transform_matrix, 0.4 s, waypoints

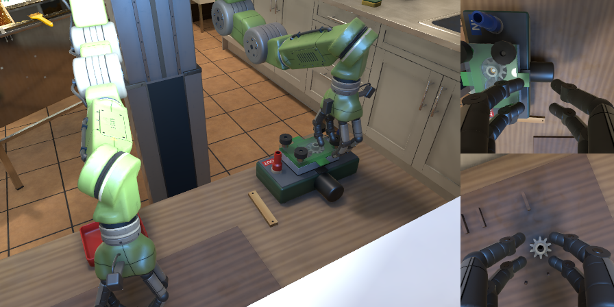R 706 -309 969, 34 -12 -93, -31 -95 1, 30, tips 18 -23 147, 18 23 147, -18 23 147, -18 -23 147. L 543 231 1024, 0 0 -100, 100 0 0, 34, tips 18 25 147, 18 -25 147, -18 -25 147, -18 25 147. Base. Camera 1061 -289 1548, -71 33 -61, 45 89 -3
right matrix: 0.887 -0.311 0.341 0.706 -0.288 -0.950 -0.117 -0.309 0.360 0.005 -0.933 0.969; gripper: 0.030; thumb: 0.018 -0.023 0.147; index: 0.018 0.023 0.147; middle: -0.018 0.023 0.147; ring: -0.018 -0.023 0.147
left matrix: -0.005 1.000 -0.002 0.543 1.000 0.005 -0.001 0.231 -0.001 -0.002 -1.000 1.024; gripper: 0.034; thumb: 0.018 0.025 0.147; index: 0.018 -0.025 0.147; middle: -0.018 -0.025 0.147; ring: -0.018 0.025 0.147
base: 0.000 0.000 0.000

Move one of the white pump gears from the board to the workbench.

right matrix: 0.912 -0.183 0.366 0.712 -0.168 -0.983 -0.073 -0.312 0.373 0.005 -0.928 0.967; gripper: 0.029; thumb: 0.018 -0.022 0.146
left matrix: -0.007 1.000 -0.002 0.544 1.000 0.007 -0.002 0.231 -0.002 -0.002 -1.000 1.024
base: -0.001 0.000 0.000
